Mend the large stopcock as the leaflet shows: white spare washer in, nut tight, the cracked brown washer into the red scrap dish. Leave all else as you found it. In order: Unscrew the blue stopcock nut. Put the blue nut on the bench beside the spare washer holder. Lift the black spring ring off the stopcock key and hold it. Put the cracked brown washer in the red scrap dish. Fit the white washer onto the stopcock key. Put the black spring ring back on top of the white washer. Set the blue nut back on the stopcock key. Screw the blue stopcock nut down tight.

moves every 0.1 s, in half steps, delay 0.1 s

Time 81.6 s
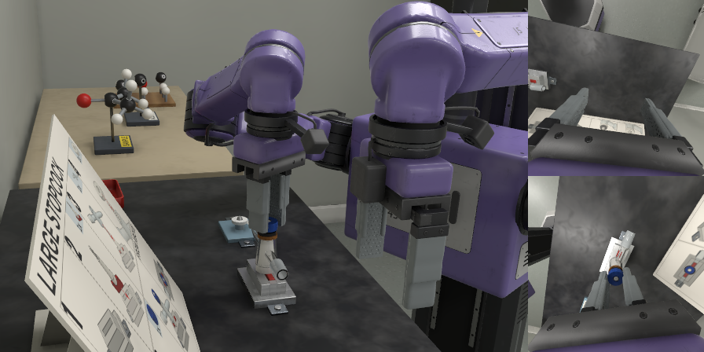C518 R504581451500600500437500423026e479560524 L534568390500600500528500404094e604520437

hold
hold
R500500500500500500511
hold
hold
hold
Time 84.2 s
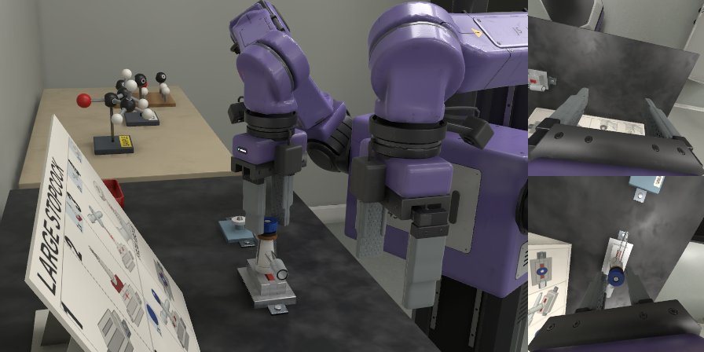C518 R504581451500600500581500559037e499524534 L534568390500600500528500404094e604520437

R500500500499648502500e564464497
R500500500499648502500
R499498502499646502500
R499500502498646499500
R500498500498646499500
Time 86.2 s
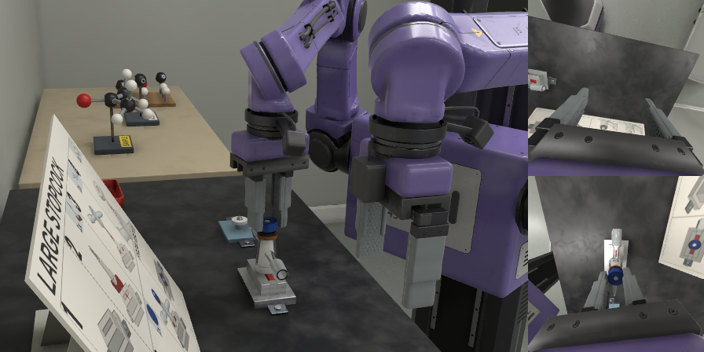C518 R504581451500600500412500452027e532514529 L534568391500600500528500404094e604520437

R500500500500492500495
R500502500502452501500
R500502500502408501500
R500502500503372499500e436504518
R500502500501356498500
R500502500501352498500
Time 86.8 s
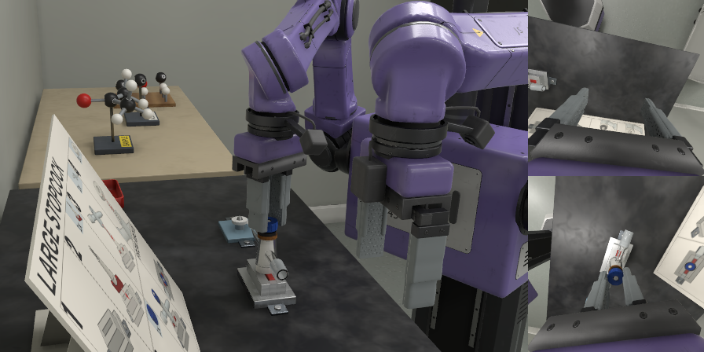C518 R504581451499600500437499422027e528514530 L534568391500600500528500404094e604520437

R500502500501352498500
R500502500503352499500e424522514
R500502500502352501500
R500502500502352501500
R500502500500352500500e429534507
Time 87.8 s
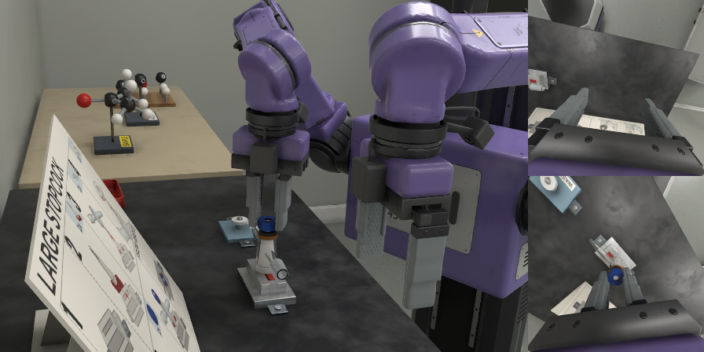C518 R504581451499600500599500485027e500524534 L534568390500600500528500404094e604520437

R498502499500352500500
R500502500500352500500
R498502499500352500500e456554488
R498502499500352500500
R498502499500352500500e459560483
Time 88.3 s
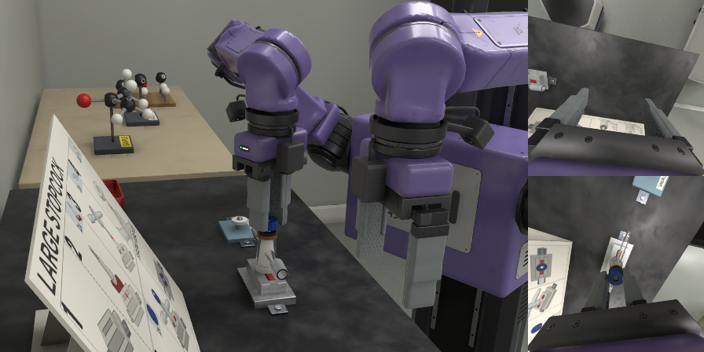C518 R504581451500600500563500578027e489534533 L534568391500600500528500404094e604520437

R498500499500352500500
R500500500500352500500e469560480
R500500500500352500500
R500500500500352500500e476562478
R498502499500352500500
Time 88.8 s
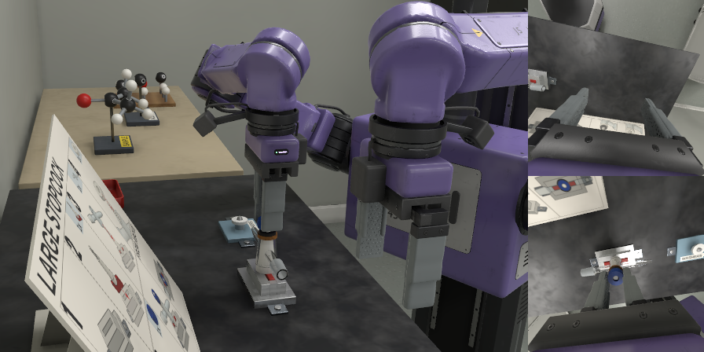C518 R504581451500600500464500593027e482546529 L534568390500600500528500404094e604520437

R498500499500352500500
R498500499500352500500
R500500500500354500500e495526488
R500500500500354500500e498512493
R500502500499354502500e501500498
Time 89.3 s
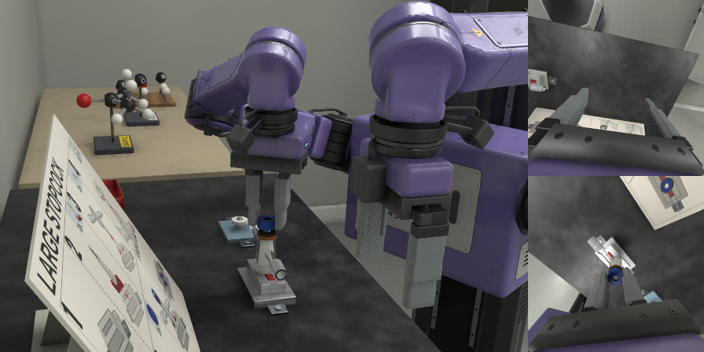C518 R504580451500600500401500515027e479556525 L534568390500600500528500404094e604520437

R500500500499352502500
R500500500500360500500
R500502500502398501500
R500502500502444501500
hold
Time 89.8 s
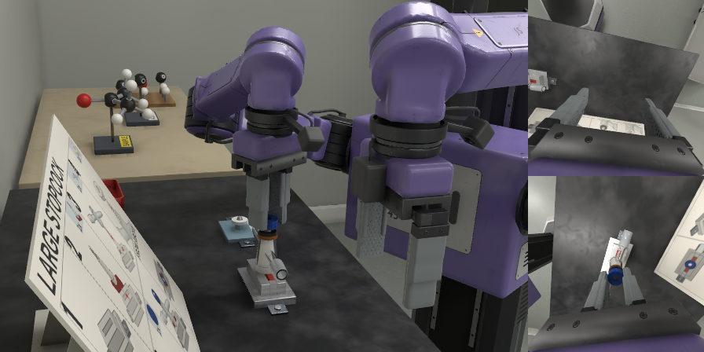C518 R504580451500600500433500426027e479559524 L534568390500600500528500404094e604520437

R500502500500496500500
hold
hold
R500502500500502500511
hold
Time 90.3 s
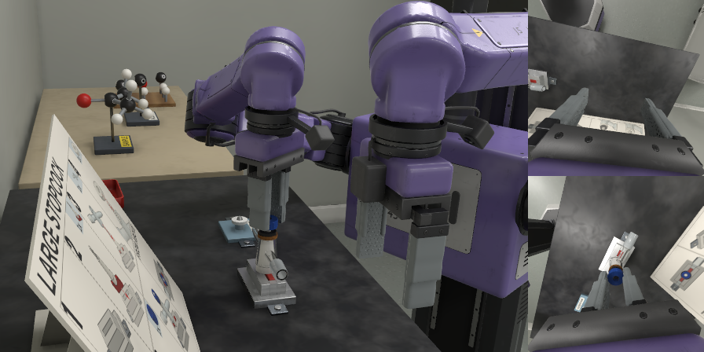C518 R504580451500600500440500420027e479560523 L534568391500600500528500404094e604520437

hold
hold
R500498500500526500500
R500498500500570500500
R500498500500612500500
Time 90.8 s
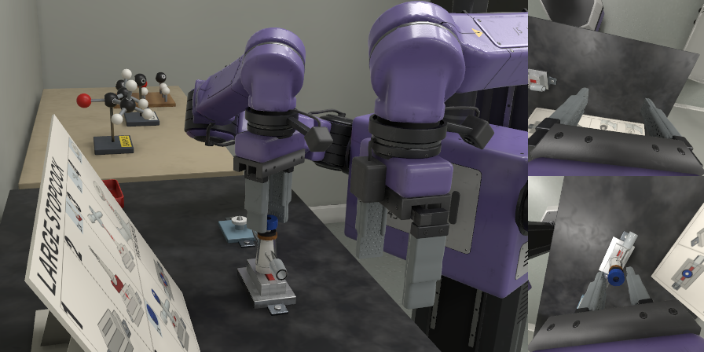C518 R504581451500600500438500421038e479560523 L534568390500600500528500404094e604520437

R500500500500638500500
R500500500498646499500
R500500500498646499500e517442526
R500500500498646499500
R500498500500646500500e523446520
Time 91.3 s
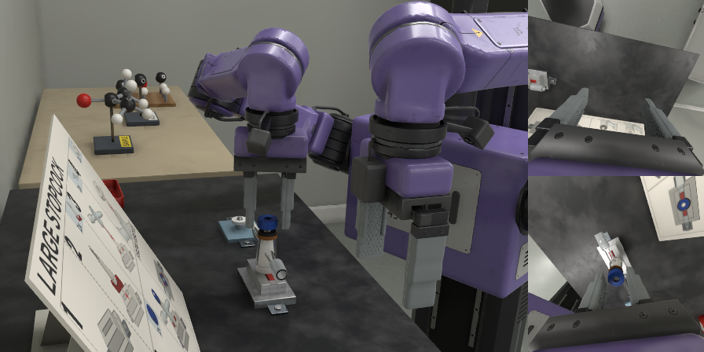C518 R504581451500600500400500510038e481548528 L534568390500600500528500404094e604520437

R500498500500648500500
R500498500500648500500
R500500500497648501500e534448517
R500500500499646502500
R500500500500646500500
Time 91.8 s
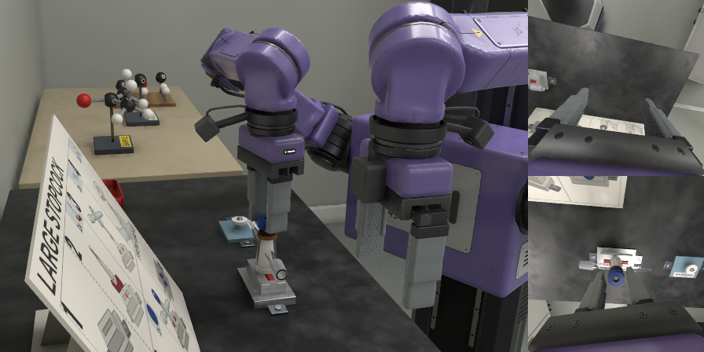C518 R504581451500600500459500591038e487537532 L534568390500600500528500404094e604520437

R500498500500646500500e544450512
R500498500498648499500
R499498502498648499500
R499500502500646500500e555458505
R499498502500646500500
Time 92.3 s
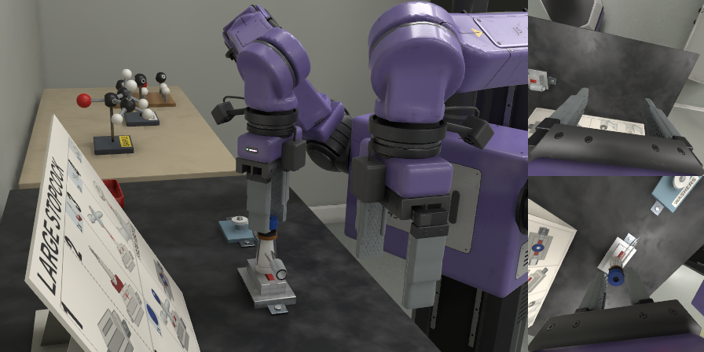C518 R504581451500600500559500581038e497526534 L534568390500600500528500404094e604520437

R500498500500646500500
R500498500500648500500e564464497
R500500500500648500500
R500500500500646500500
R500500500500646500500
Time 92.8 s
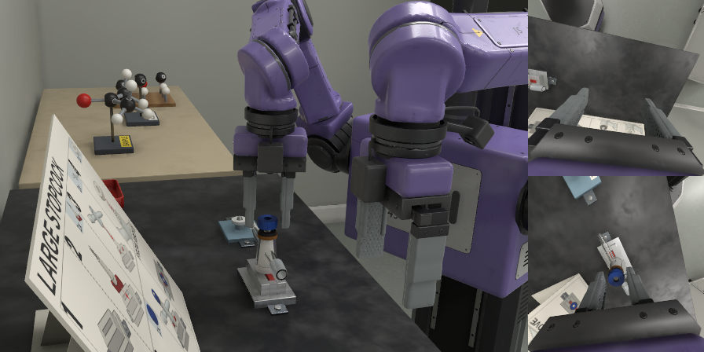C518 R504580451500600500600500500038e509519534 L534568390500600500528500404094e604520437

R500500500499646502500e569482488
R500498500499648502500
R500498500499648502500
R500498500498648499500e547494490
R500500500498646499500e527496494
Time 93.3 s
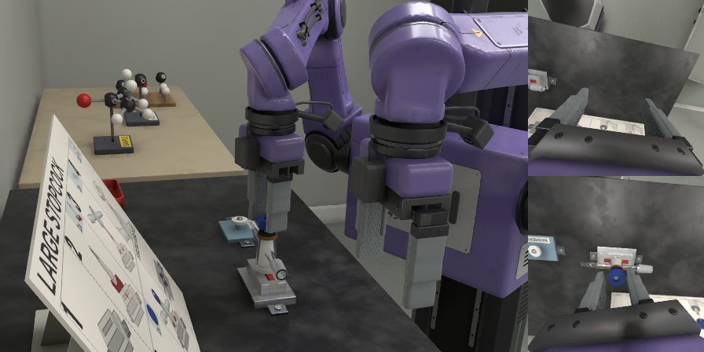C518 R504580451499600500541501409038e524515531 L534568390500600500528500404094e604520437

R500500500498646499500e506498500
R499500502500646500500e500500500
R500500500500648500500e511500497
R502500501500648500500
R500500500500622500500
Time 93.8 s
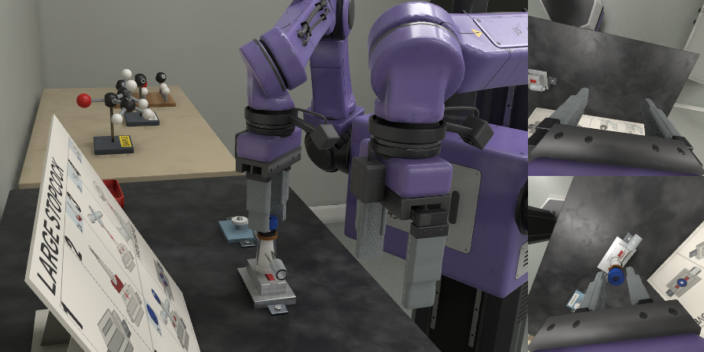C518 R504580451500600500442500419038e527514531 L534568390500600500528500404094e604520437

R500500500500578500500
hold
hold
R499500502499502502484
hold
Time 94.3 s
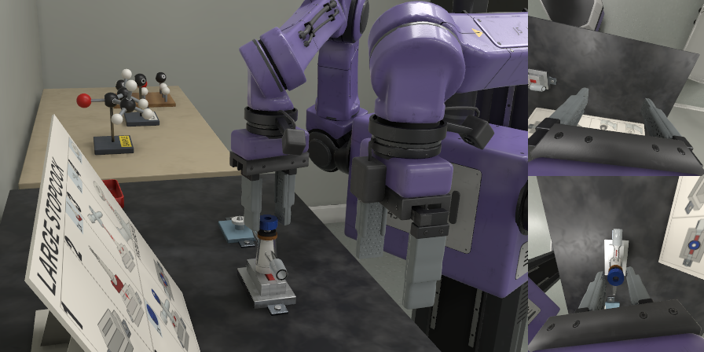C518 R504580451500600500412500452037e533515529 L534568390500600500528500404094e604520437

hold
R500500500500498500500
R500500500501474498500
R500500500501430498500
R500500500500388500500e444500518
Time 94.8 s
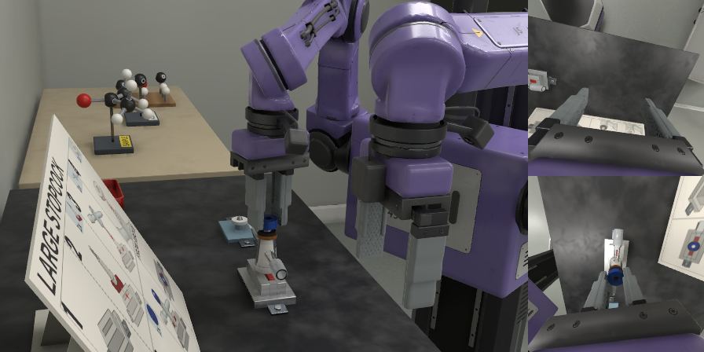C518 R504580451500600500415500447027e533514529 L534568390500600500528500404094e604520437

R500500500500362500500
R500500500501354498500
R500500500503352499500
R500500500503352499500
R502500501502354501500e427520513
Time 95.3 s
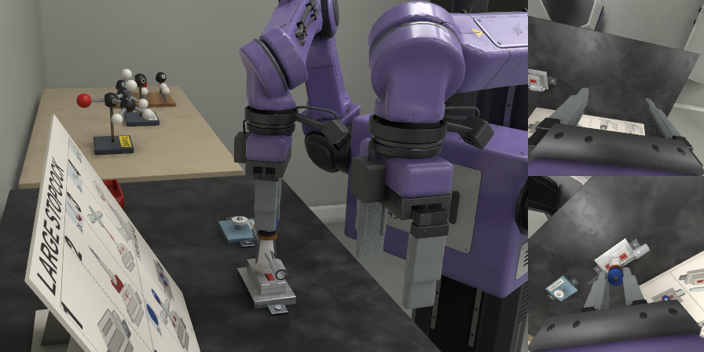C518 R504580451500600500495500400027e521515532 L534568390500600500528500404094e604520437

R500500500500354500500
R499500502501354498500
R499500502501352498500
R500500500502352501500e434538502
R500500500502352501500
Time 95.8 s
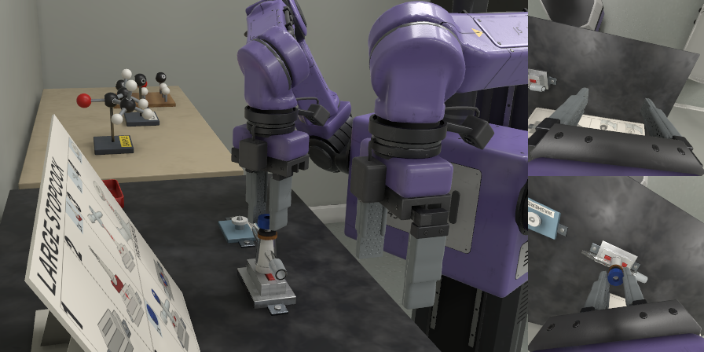C518 R504580451500600499584500446027e507520535 L534568390500600500528500404094e604520437

R500500500502354501500
R498500499500354500500e443546495
R500500500500354500500
R500500500500352500500e446552491
R500500500500352500500
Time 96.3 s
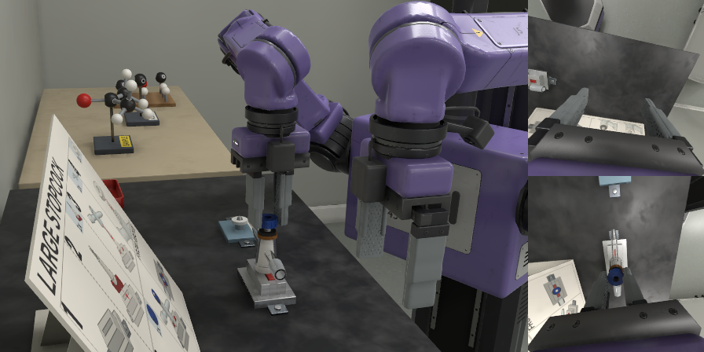C518 R504580451500600500589500546027e494529534 L534568390500600500528500404094e604520437

R500500500500352500500
R500500500500354500500e461554486
R500500500500354500500
R500500500500354500500
R500500500500352500500e471556480
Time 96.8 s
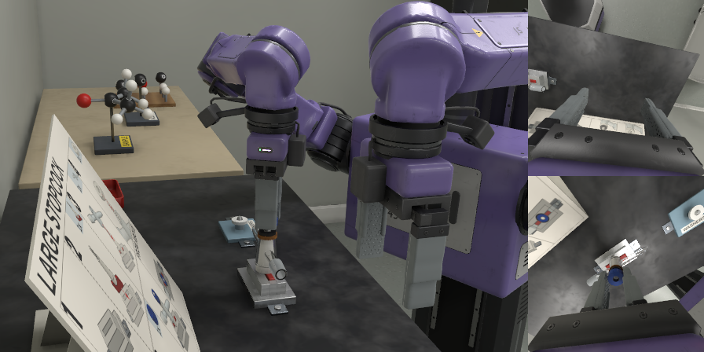C518 R504580451500600500505500600027e486539531 L534568390500600500528500404094e604520437

R500500500500352500500
R500500500500352500500e476562476
R500500500500354500500
R500500500500354500500
R500500500500354500500e492536485
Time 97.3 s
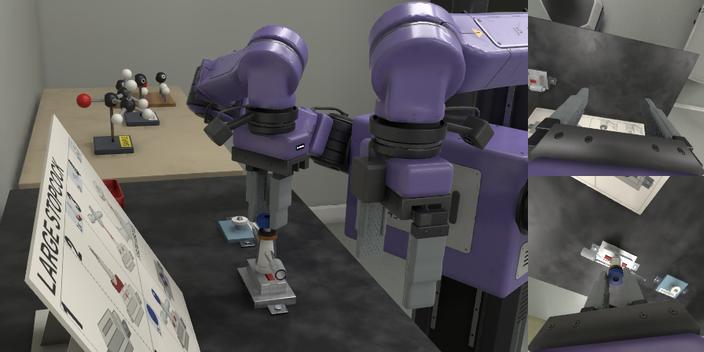C518 R504580451500600500416500554027e481551527 L534568390500600500528500404094e604520437

R500500500500352500500e495524490
R500500500500352500500e499506497
R500500500500352500500e499506497
R500500500500352500500
R500500500500378500500
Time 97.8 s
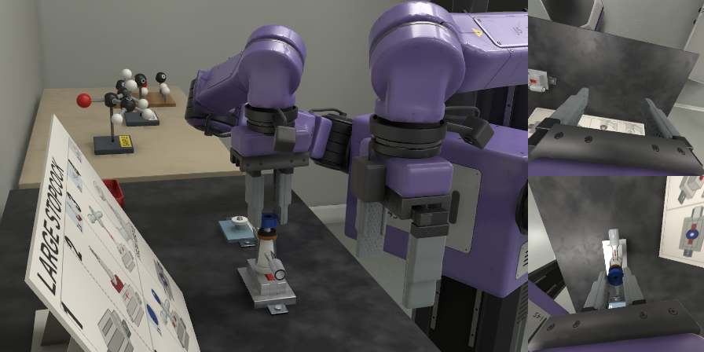C518 R504580451500600500411500454027e479555525 L534568391500600500528500404094e604520437

R501500498500422500500
hold
hold
hold
hold
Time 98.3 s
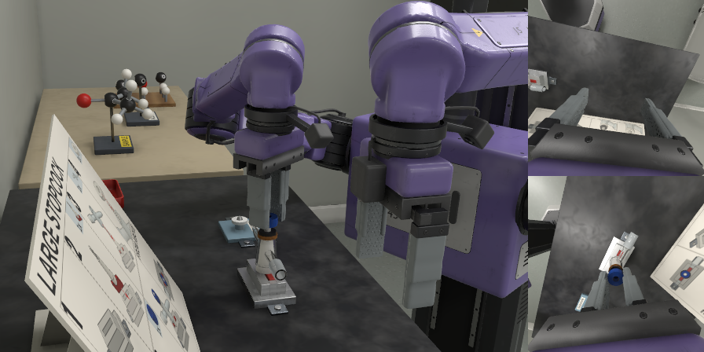C518 R504580451500600500440500420027e479559523 L534568391500600500528500404094e604520437

R500500500500500500510
hold
hold
hold
R500500500500526500500
R500500500500570500500
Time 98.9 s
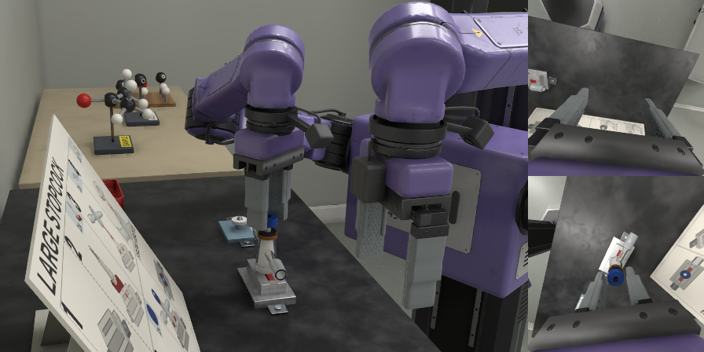C518 R504580451500600500440500420037e479559523 L534568390500600500528500404094e604520437

R500500500500612500500
R501498503499638502500
R499498502499646502500
R500498500497646501500e519440525
R500500500498646499500
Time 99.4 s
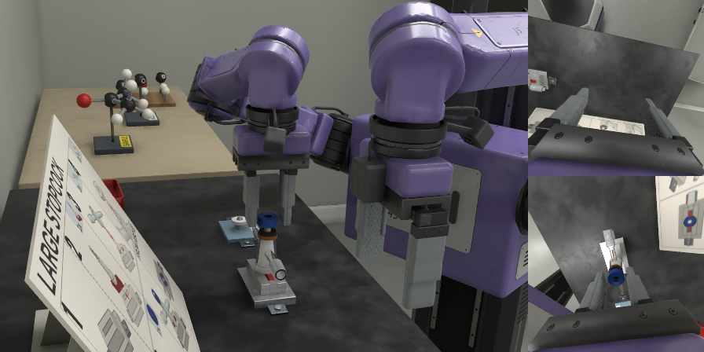C518 R504580451499600500401500489037e481550527 L534568390500600500528500404094e604520437

R500500500498646499500
R500500500498648499500e528446519
R500498500500648500500
R500498500500646500500
R500498500500646500500e539450514
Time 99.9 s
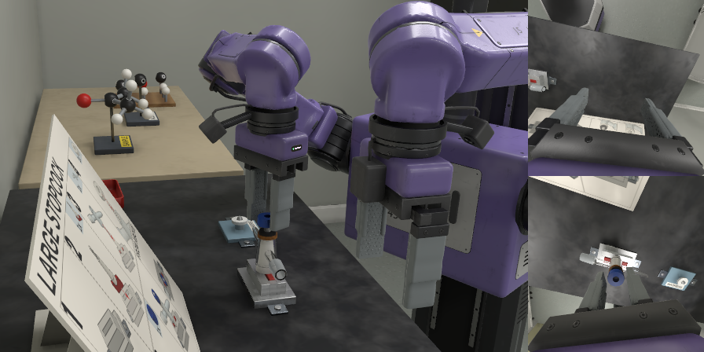C518 R504580451500600500441500581037e486538532 L534568391500600500528500404094e604520437

R500498500500646500500
R500498500498648499500
R500500500500648500500e550454509
R499500502500648500500
R499500502500646500500
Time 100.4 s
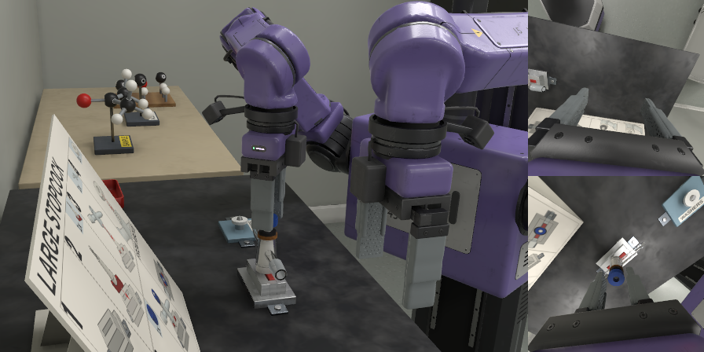C518 R504580451500600500540500592037e495528534 L534568390500600500528500404094e604520437

R500498500499646502500e558460502
R500498500499646502500
R500498500500646500500
R500500500498648499500
R500500500498648499500
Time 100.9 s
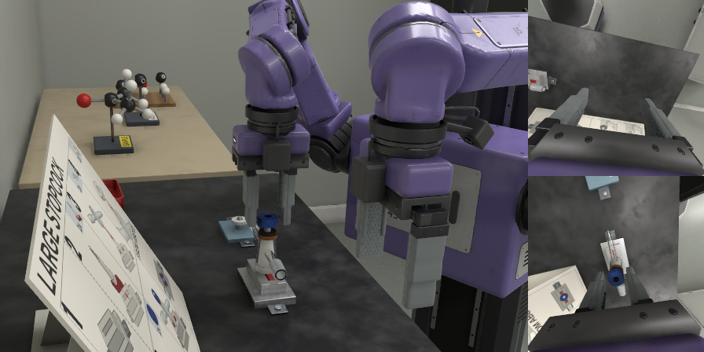C518 R504580451500600500599500511037e508520534 L534568390500600500528500404094e604520437

R500500500500648500500
R500498500500646500500e567484487
R500498500500646500500
R500498500500646500500e554492488
R500500500500648500500e543494490
